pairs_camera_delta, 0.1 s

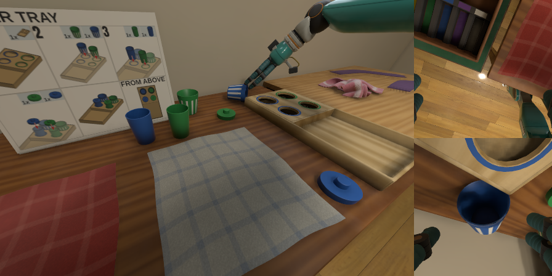R 181 -230 558, -57 45 69, -42 56 -72, 93, tips 0 -56 146, 12 54 147, -12 54 147. L -418 143 -115, 0 79 62, 71 -44 56, 126, tips 0 75 145, 12 -74 147, -12 -74 147. Base. Head -45 38. Camera 259, 0 -79 -62

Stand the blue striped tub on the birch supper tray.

R: position x=-13 y=+15 z=+17 rotation rx=+0.0 ry=-0.4 rz=-0.3 grip=-6 thumb thumb_x=+0 thumb_y=+5 thumb_z=+0 index index_x=+0 index_y=-2 index_z=+0 middle middle_x=+0 middle_y=-2 middle_z=+0 | L: position x=+0 y=+0 z=+0
